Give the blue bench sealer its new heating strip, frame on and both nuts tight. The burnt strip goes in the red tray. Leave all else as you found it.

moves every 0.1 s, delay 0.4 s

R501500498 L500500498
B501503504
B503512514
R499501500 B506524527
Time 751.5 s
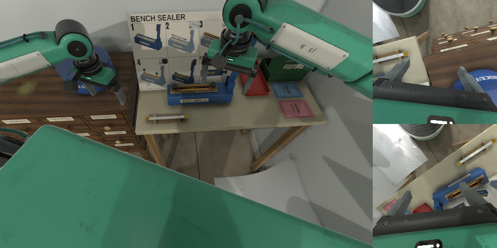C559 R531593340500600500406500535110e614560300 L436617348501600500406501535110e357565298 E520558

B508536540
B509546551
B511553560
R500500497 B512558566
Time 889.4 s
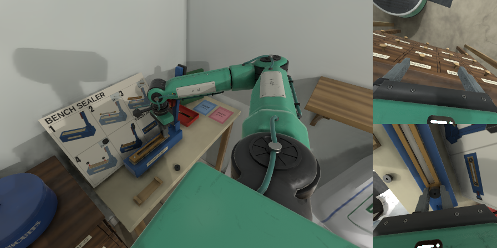C543 R479636382500600500447500585024e572562375 L376621189501600500444501417110e406566099 E444543

R501500499500506500500
hold
hold
R501500499500488500510
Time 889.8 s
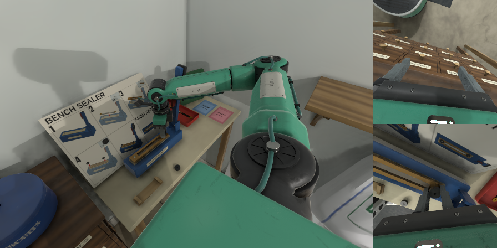C543 R479636382500600500511500599024e572562375 L376621189501600500444501417110e407566099 E444543

R501500499500475500500
R501500499500461500500
R501500499500450500500
R501500500500445500500
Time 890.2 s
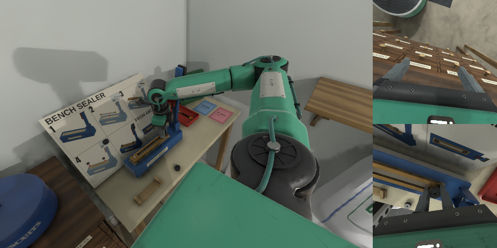C543 R479636382500600500516500599024e572562375 L376621189501600500444501417110e407566099 E444543

R501500500499444500500e492500503
R501500499499444500500
R500500499500445500500
R501501499500445500500
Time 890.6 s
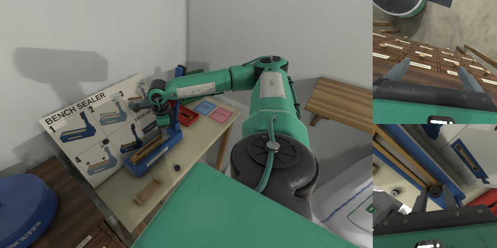C543 R479636382500600500462500592034e572563375 L376621189501600500444501417110e407566099 E444543

R501500500499446500500
R501500500499455500500
R501500499500469500485e493500503
R501500499500495500500
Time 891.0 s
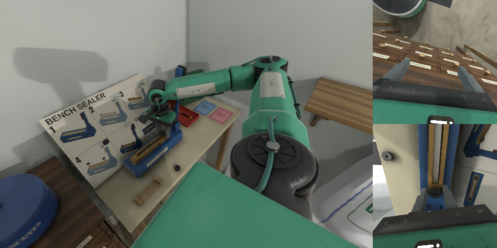C543 R479636382500600500406500534034e572563376 L376622189501600500444501417110e407566099 E444543

R501500500500519500500
R500500500501538500500
R500500500501550500500
R500500500501555500494e493501503
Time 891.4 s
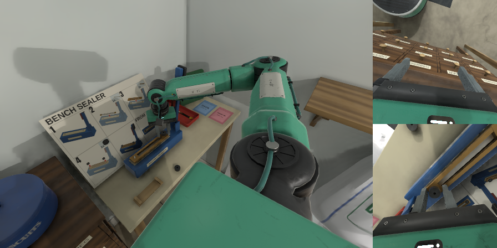C543 R479636382500600500405500470030e572563375 L376622189501600500444501417110e407566099 E444543

R501500500501556500500
R501500500501557500500
R501500500501556500500
R501500499501555500500e492500503
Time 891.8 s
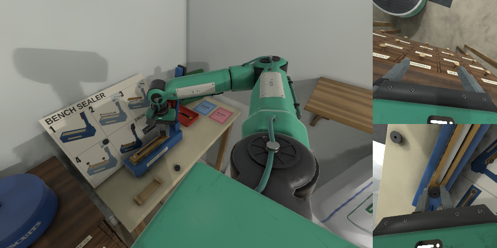C543 R479636382500600500402500518024e572563376 L376622189501600500444501417110e406566099 E444543

R501500499501554500500
R501500499501545500500
R501500499501530500510
R501500499501505500509
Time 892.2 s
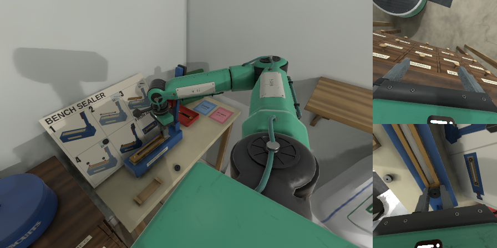C543 R479636382500600500448500585024e572563375 L376621189501600500444501417110e407566099 E444543

R501500499500482500500
R501500500500462500500
R501500500500450500500
R501500499500445500500e492500503
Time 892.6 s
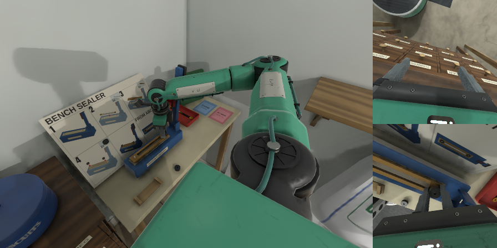C543 R479636382500600500510500600028e572562375 L376621189501600500444501417110e407566099 E444543

R501500499499444500500
R500500499499444500500
R501501499499444500500
R501500500500444501500
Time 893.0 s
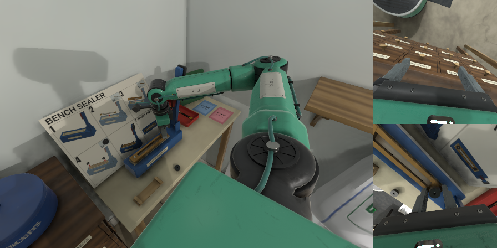C543 R479636382500600500462500593033e572563375 L376621189501600500444501417110e407566099 E444543

R501500500500447501500e492499503
R501500499500456500500
R500500499500470500486
R501500499500495500500
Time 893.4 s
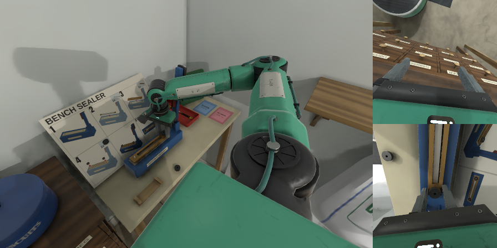C543 R479636381500600500406500533033e572563376 L376622189501600500444501417110e407566099 E444543

R501500500500518500500
R500500500500538500500
R500500500500551500500
R501500500501556500494
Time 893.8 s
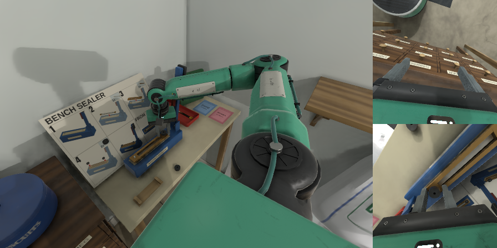C543 R479636382500600500405500470032e572562376 L376621189501600500444501417110e407566099 E444543

R501500500501557500500
R501500500501556500500e491501503
R501500499501556500500
R501500499501557500500
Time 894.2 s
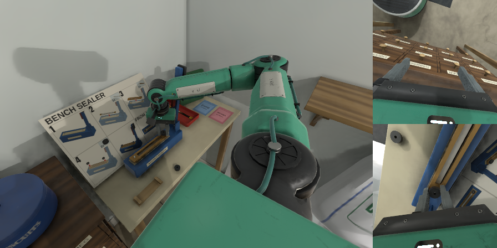C543 R479636382500600500401500517024e572562376 L376621189501600500444501417110e406566099 E444543

R501500499500554500500
R501500499500544500500
R501500499501530500510e492500503
R501500499500506500509
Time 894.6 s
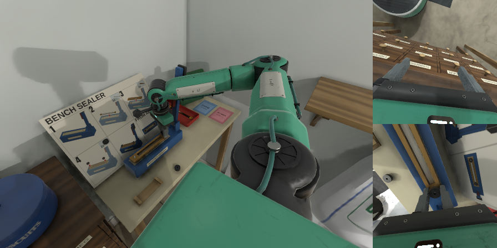C543 R479636382500600500447500585024e572562375 L376621189501600500444501417110e407566099 E444543

R501500499500482500500
R501500499500462500500
R501500499500450500500
R501500499499445500500
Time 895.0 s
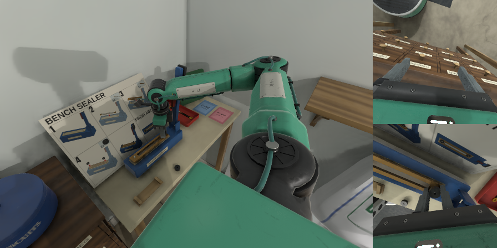C543 R479636382500600500510500600024e572563375 L376621189501600500444501417110e407566099 E444543

R501500500499444500500
R501500500500444500500e493500503
R501500499500444500500
R501500499499444500500
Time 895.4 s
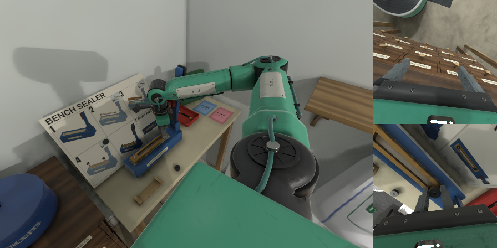C543 R479636382500600500462500593033e572563375 L376621189501600500444501417110e407566099 E444543

R501501499499446500500
R501500500500456500500
R501500500500470500486e493499503
R501500499500495500500
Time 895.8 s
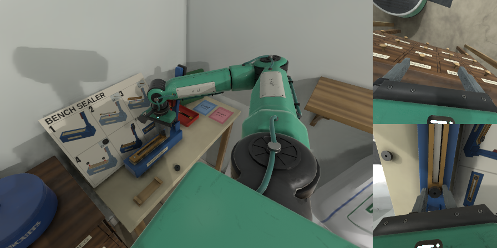C543 R479636382500600500406500534033e572562376 L376621189501600500444501417110e406566099 E444543

R500500499500519500500
R500500499500538500500
R500500499500550500494
R501500499501555500500
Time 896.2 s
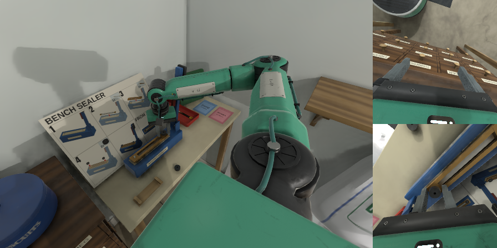C543 R479636382500600500405500470025e572562375 L376621189501600500444501417110e406566099 E444543

R501500499501556500500e492500503
R501500499501555500500
R501500499501556500500
R501500499501556500500
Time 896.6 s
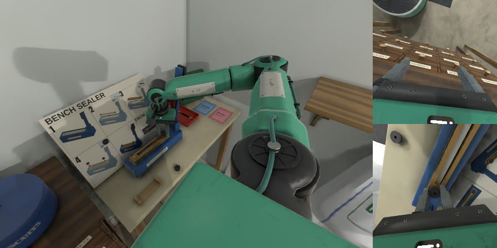C543 R479636382500600500402500518024e572562375 L376621189501600500444501417110e406566099 E444543

R501500499501554500500
R501500499501544500500
R501500499500532500500
R501500499500518500500
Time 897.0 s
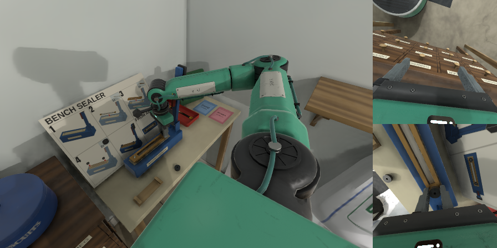C543 R479636382500600500447500585024e572562375 L376621189501600500444501417110e407566099 E444543

hold
hold
hold
R501500499500488500510
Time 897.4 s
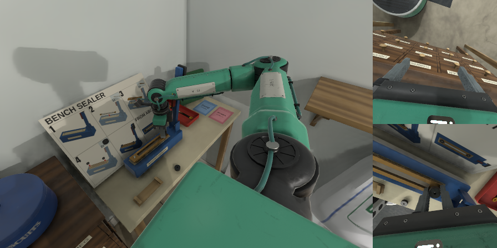C543 R479636382500600500510500599024e572563375 L376621189501600500444501417110e407566099 E444543

R501500499500474500509e492499503
R500500499500460500500
R500500500500450500500
R501500500499446500500
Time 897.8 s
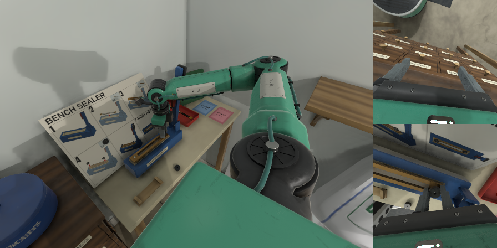C543 R479636382500600500516500599024e572563375 L376621189501600500444501417110e407566099 E444543

R501500500499445500500
R501500499500444501500
R501500499500444501500e493499503
R501500499499444500500
